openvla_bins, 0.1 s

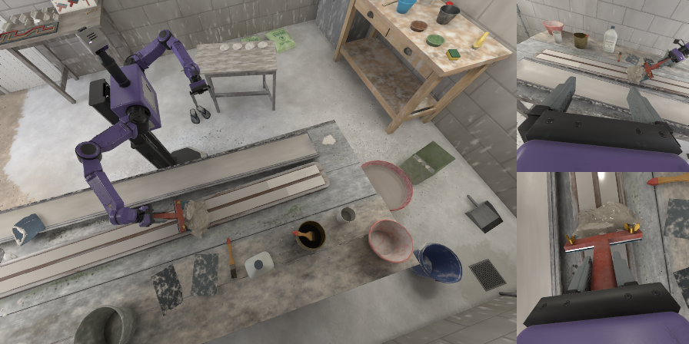R -514 241 1096, 54 19 82, 34 84 -42, 37. L -314 -414 1191, 39 92 -8, -92 38 -13, 94. Base. Camera 2030, -5 -43 -90

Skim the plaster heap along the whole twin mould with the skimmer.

128 128 128 128 128 128 1 128 128 128 128 128 128 255 132 128 128
